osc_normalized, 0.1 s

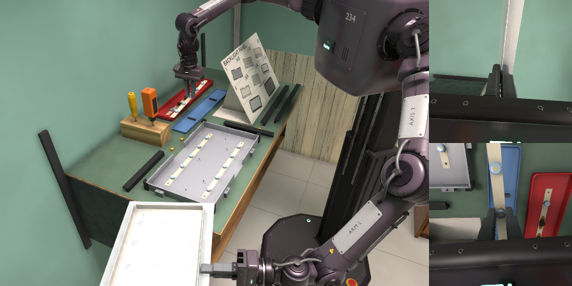R 483 -419 138, 1 -1 -100, 79 -62 1, 14. L 626 333 69, 94 -33 0, 0 0 100, 1. Base. Camera 723 747 755, -23 -77 -59, -96 29 -1

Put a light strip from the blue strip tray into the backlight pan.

[0.053, 0.125, 0.041, -0.002, 0.001, 0.062, 0.99, 0.000, 0.000, 0.000, 0.000, 0.000, 0.000, 1.00, 0.000, 0.000, 0.000]
